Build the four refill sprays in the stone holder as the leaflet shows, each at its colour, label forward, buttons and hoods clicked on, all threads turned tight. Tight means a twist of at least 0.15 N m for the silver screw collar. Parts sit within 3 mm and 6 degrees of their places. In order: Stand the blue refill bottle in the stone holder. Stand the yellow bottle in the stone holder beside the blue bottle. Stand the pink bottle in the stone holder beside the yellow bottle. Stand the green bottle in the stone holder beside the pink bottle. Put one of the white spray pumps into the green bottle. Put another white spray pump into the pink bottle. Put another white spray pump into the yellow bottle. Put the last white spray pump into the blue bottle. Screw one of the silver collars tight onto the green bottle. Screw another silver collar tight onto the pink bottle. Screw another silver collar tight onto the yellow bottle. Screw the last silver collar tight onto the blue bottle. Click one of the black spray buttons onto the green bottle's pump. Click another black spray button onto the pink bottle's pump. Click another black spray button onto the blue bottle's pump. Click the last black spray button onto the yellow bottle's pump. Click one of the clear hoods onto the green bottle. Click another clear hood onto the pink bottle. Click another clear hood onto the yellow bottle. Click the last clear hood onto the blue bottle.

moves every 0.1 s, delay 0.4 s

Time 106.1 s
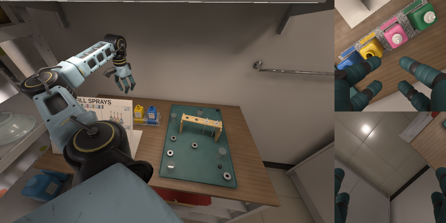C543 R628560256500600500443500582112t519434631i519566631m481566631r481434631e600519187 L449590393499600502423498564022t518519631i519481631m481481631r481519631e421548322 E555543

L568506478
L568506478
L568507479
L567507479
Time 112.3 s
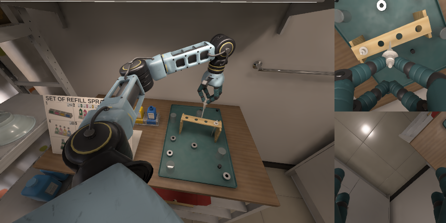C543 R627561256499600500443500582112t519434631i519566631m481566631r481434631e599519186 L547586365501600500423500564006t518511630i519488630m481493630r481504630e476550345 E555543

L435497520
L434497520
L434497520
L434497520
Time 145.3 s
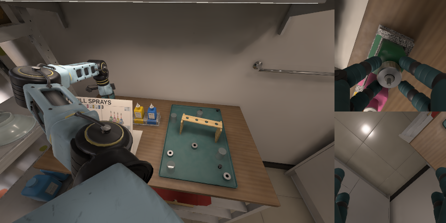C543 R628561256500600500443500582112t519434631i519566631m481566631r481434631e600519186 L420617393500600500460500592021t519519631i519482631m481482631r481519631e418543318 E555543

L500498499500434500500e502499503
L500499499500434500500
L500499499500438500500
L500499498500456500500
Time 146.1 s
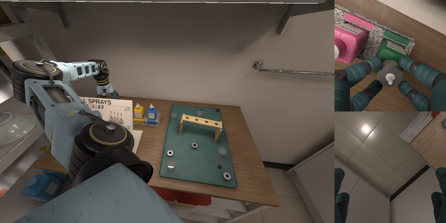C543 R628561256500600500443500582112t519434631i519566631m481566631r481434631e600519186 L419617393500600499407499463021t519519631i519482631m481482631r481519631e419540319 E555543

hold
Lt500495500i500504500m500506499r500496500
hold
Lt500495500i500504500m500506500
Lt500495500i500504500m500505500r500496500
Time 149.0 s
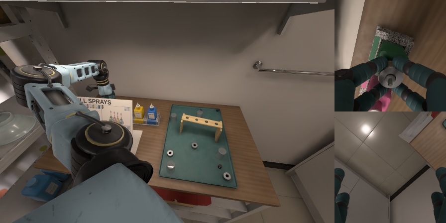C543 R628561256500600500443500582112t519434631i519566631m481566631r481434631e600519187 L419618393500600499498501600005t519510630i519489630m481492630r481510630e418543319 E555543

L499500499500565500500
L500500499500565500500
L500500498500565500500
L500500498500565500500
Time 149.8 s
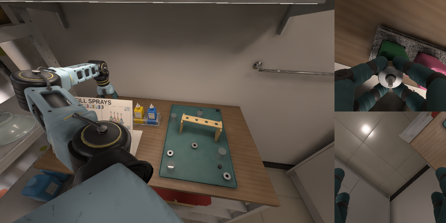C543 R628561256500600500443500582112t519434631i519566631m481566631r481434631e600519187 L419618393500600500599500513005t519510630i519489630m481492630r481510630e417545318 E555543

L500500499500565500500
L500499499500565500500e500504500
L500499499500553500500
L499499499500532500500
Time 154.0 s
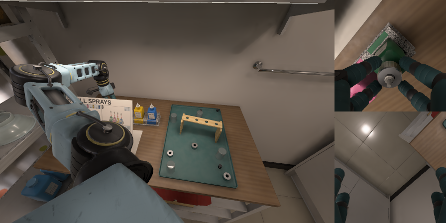C543 R628561256500600500443500582112t519434631i519566631m481566631r481434631e600519186 L420618393500600500433500574021t518519631i519481631m481481631r481518631e418542319 E555543

L500498499500438500500
L499499499500456500500
L500499499
hold
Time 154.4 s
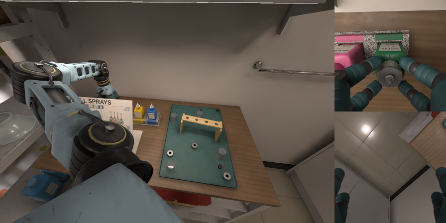C543 R628561256500600500443500582112t519434631i519566631m481566631r481434631e600519186 L419618393500600500400500505021t518519631i519481631m481481631r481518631e419541319 E555543

hold
hold
Lt500494500i500505500m500505500r500495500
hold
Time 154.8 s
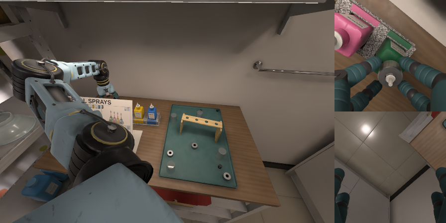C543 R628561256500600500443500582112t519434631i519566631m481566631r481434631e600519186 L419618393500600499413499450021t518519631i519481631m481481631r481518631e419539320 E555543

Li500505500m500505500r500495500
Lt500494500i500505500m500505500r500495500
Lt500499500i500506500m500506500r500495500
Li500501500m500501500r500495500
Lt500496498i500505498m500505498r500496498
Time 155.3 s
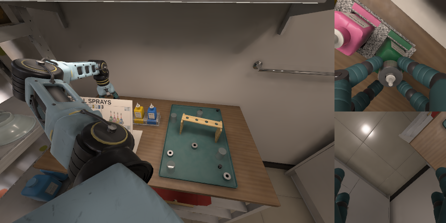C543 R628561256500600500443500582112t519434631i519566631m481566631r481434631e600519186 L419618393500600499414499449013t518514631i519485631m481485631r481515631e419539320 E555543

Lt500491496i500510495m500511495r500490495
L500500499501503500500t500490496i500513494m500513494r500488494
L500500499500521500500r500489495e499505500
L500500498500542500500
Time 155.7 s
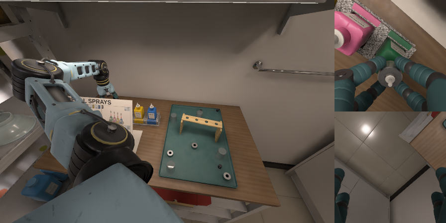C543 R628561256500600500443500582112t519434631i519566631m481566631r481434631e600519186 L420618393500600499414499449010t518513632i519487632m481487632r481513632e419539320 E555543

L500500498500558500500
L499500498500564500500i500512495m500512495r500488495
L499500499500565500500t500491497i500514494m500513494r500487494e498507498
L500500499500565500500t500490496i500516493m500515493r500485493
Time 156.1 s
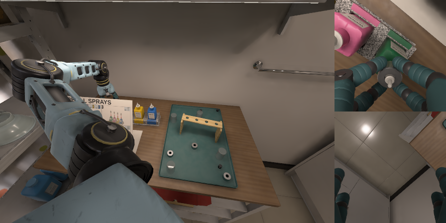C543 R628561256500600500443500582112t519434631i519566631m481566631r481434631e600519186 L420618393500600500410500455005t519510630i519488631m481489631r481511630e419540319 E555543

L500500499500565500500
L500500499500565500500
L500499499500565500500
L500499499500566500500
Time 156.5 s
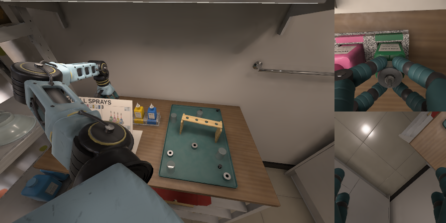C543 R628561256500600500443500582112t519434631i519566631m481566631r481434631e600519186 L419618393500600500403500525005t519510630i519489631m481489630r481511630e418541319 E555543

L500499498500566500500e498506499
L499500498500565500500
L499500498500565500500
L499499499500565500500
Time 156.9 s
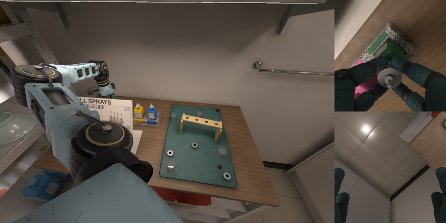C543 R628561256500600500443500582112t519434631i519566631m481566631r481434631e600519187 L420618393500600499458500591004t520509630i519489631m481490630r481510630e418543319 E555543

L500499499500566500500
L500500499500566499500e499506499
L500500499500565499500
L500500498500565499500
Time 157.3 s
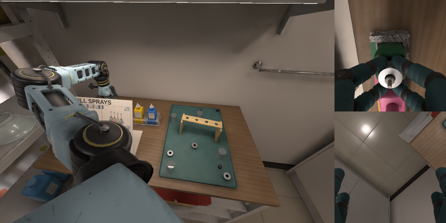C543 R628561256500600500443500582112t519434631i519566631m481566631r481434631e600519186 L419618393500600499534501594003t520509630i519489631m481491630r481510630e418544318 E555543

L499500499501565500500
L500499499501566500500
L500499499500566500500e500504501
L500500499500565500500
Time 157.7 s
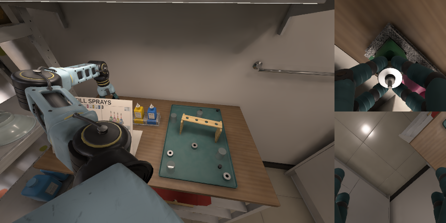C543 R628561256500600500443500582112t519434631i519566631m481566631r481434631e600519186 L420618393500600499586500551003t520508630i519489631m481491630r481510630e417545318 E555543

L500500498500565500500
L499500498500565500500
L499500498500566500500e499506500
L500499499500562500500
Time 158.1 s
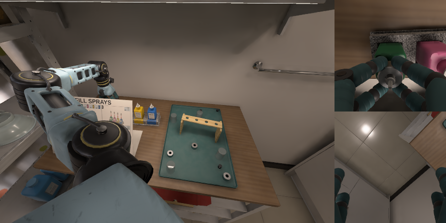C543 R628561256500600500443500582112t519434631i519566631m481566631r481434631e600519187 L419619393500600500597500475003t520509630i519489631m481491630r481510630e417546318 E555543

L500499499500544500500
hold
hold
hold
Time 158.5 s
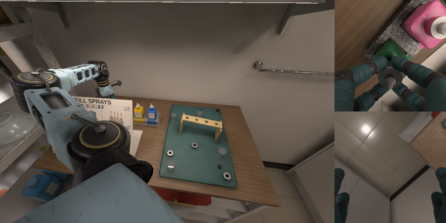C543 R628561256500600500443500582112t519434631i519566631m481566631r481434631e600519187 L419619393500600500551500414003t520508630i519489631m481491630r481510630e417547318 E555543

hold
L500499499500500500500t499493497i500513494m500511495r500488495
Lt499497498i500508496m500506497r500493497
Lt499504500i500500499m500497500r500502500
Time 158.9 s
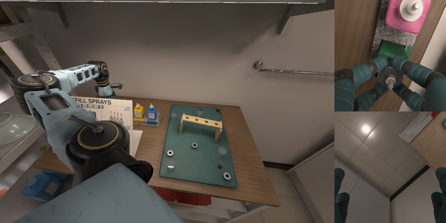C543 R628561256500600500443500582112t519434631i519566631m481566631r481434631e600519186 L420619393500600500515500401003t520509630i519489631m481491630r481510630e416548317 E555543

Lt499509501i500494500m500492501r500508501
Lt499509501i500493501m500491501r500508501
Lt499508501i500493501m500491501r500508501
Lm500495500r500505500
Lt500501500i500498500m500499500r500502500
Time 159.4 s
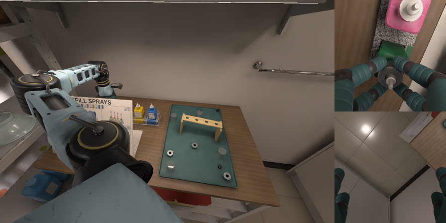C543 R628561256500600500443500582112t519434631i519566631m481566631r481434631e600519186 L420619393500600500515500401007t519511630i519488630m481489630r481512630e417548318 E555543

L499499498500497500500t500499500r500499500
L499499498500478500500i500501500r500499500
L500499498500457500500
L500499499500442500500
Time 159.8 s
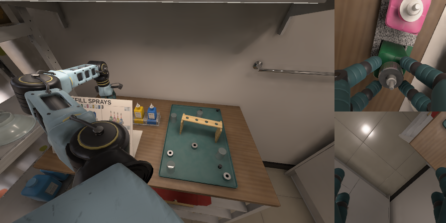C543 R628561256500600500443500582112t519434631i519566631m481566631r481434631e600519186 L420619393500600500515500401023t518520631i519481631m481480631r481520631e417548317 E555543

L500499499500437500500e501500500
L500499499500435500500
L500499499501434500500
L499499499501434500500
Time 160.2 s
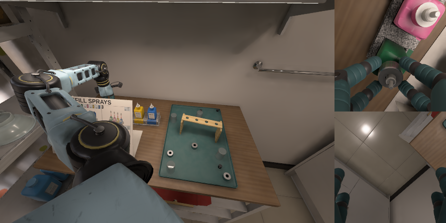C543 R628561256500600500443500582112t519434631i519566631m481566631r481434631e600519186 L420619393500600500545500411021t518519631i519481631m481481631r481519631e417547318 E555543

L500499498500434500500
L500499498500434500500e501499502
L500499498500434500500
L500499499500434500500
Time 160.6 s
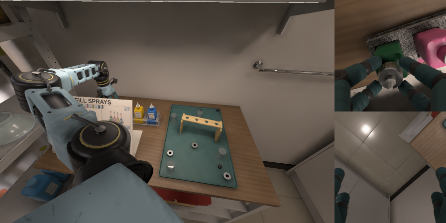C543 R628560256500600500443500582112t519434631i519566631m481566631r481434631e600519186 L420618393500600500595500468021t518519631i519482631m481481631r481519631e417546318 E555543

L499499499500434500500
L500498499500435500500e501499500
L500498498500435501500
L500499498500434501500
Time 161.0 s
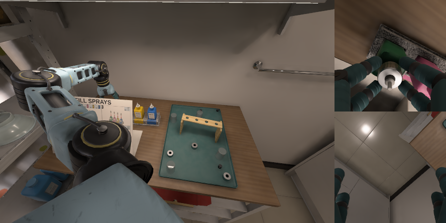C543 R628561256500600500443500582112t519434631i519566631m481566631r481434631e600519186 L420619393500600500589500545021t518519631i519482631m481481631r481519631e417545318 E555543

L500499499500434500500
L500499499500434500500
L500499499500434500500e501500501
L500499498500434500500
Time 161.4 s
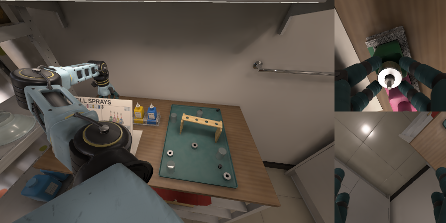C543 R628560256500600500443500582112t519434631i519566631m481566631r481434631e600519186 L420618393500600500532500595021t518519631i519482631m481481631r481519631e417544318 E555543

L500499498500434500500
L499499498500435500500
L500498499500435500500
L500499499500434500500e502498501
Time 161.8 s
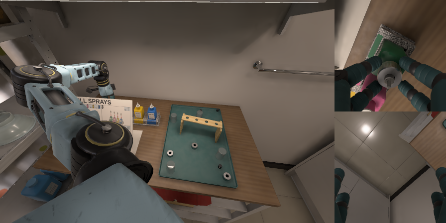C543 R628561256500600500443500582112t519434631i519566631m481566631r481434631e600519186 L419618393500600500455500589021t518519631i519482631m481481631r481519631e418543319 E555543

L500499499500434500500
L500499499500434500500
L499498499500438500500
L500499498500456500500
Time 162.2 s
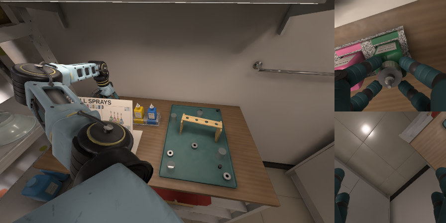C543 R628561256500600500443500582112t519434631i519566631m481566631r481434631e600519186 L419618393500600500405500531021t518519631i519482631m481481631r481519631e418542319 E555543

L500499498
hold
hold
hold
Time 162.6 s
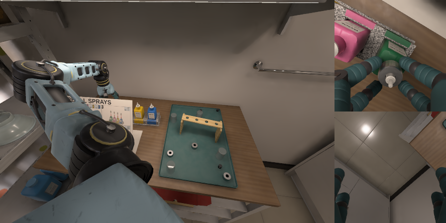C543 R628560256500600500443500582112t519434631i519566631m481566631r481434631e600519186 L419618393500600499410500457021t518519631i519482631m481481631r481519631e419540319 E555543

Lt500495500i500505500m500504500r500495500
hold
Lt500495500i500505500m500504500r500495500
Lt500495500i500505500m500504500r500495500
Lt500495500i500506500m500504500r500495500
Lt500500499i500501500m500504500r500495500
